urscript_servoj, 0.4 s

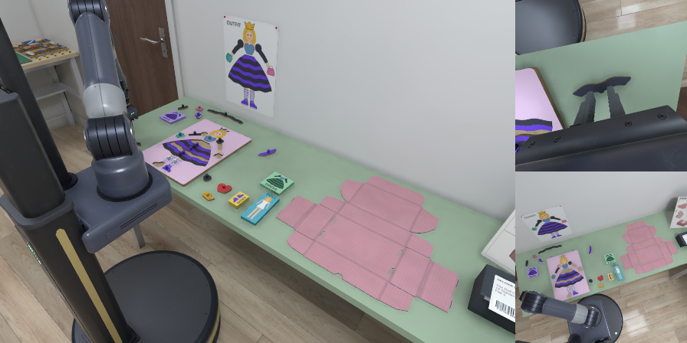R joints -56 48 93 0 39 49, 303 367 48, 0 0 -100, -13 99 0, 24. Torso joints 493. Base. Camera -288 -776 763, 63 48 -61, 62 -79 2
servoj([-0.9831, 0.8453, 1.6197, 0.0083, 0.6764, 0.8495])
rq_move(200)
set_torso([0.493])
set_base([0.000, 0.000, 0.0000])

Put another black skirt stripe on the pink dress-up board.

servoj([-0.9829, 0.9008, 1.6155, 0.0091, 0.6246, 0.8482])
